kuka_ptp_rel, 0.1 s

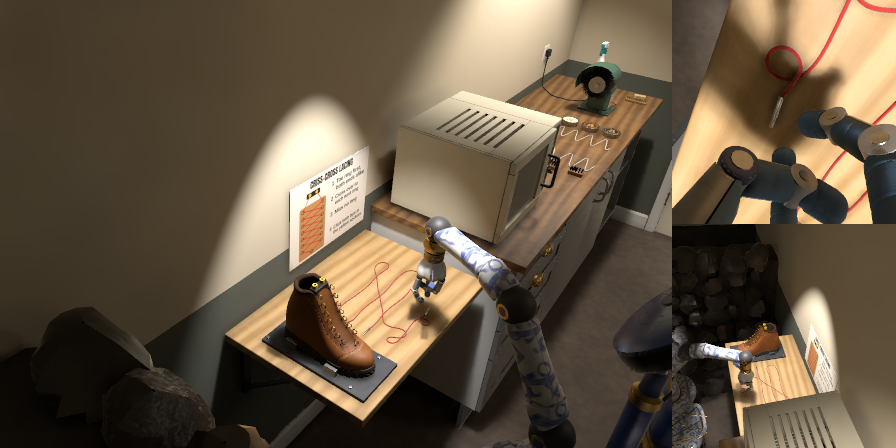R joints 27 29 -7 62 3 89 -23, 505 -264 875, -1 -1 -100, 99 -17 -1, 29, tips 0 29 102, 16 10 147, -17 9 147. Torso joints 257. Base. Camera 121 1125 2038, 38 -75 -54, -87 -48 5

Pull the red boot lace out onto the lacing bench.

PTP_REL {A1 0.02, A2 -0.01, A3 0.04, A4 0.00, A5 -0.02, A6 -0.03, A7 -0.23}
GRIP(28.6)
